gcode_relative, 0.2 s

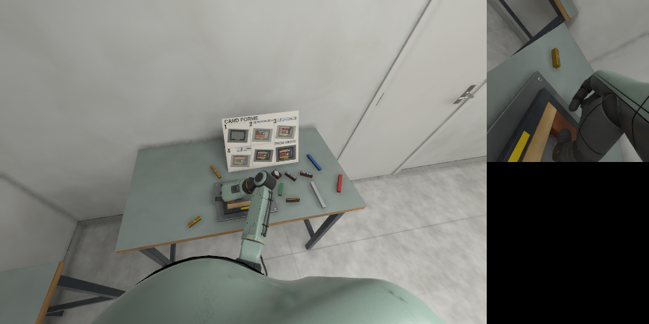R 525 -223 41, 35 -4 -94, 39 91 11, 21, tips 22 28 129, 23 85 131, 8 53 78, -14 50 69. Base. Head -31 50. Camera 96 -40 876, 55 -34 -77, -52 -85 0

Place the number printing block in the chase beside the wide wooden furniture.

G91 G1 X0.3 Y-0.2 Z15.7 A0.0 B0.0 C0.0 S21.1
M100 (middle) 0.0 -0.1 3.5
M100 (ring) 0.0 -0.3 4.5
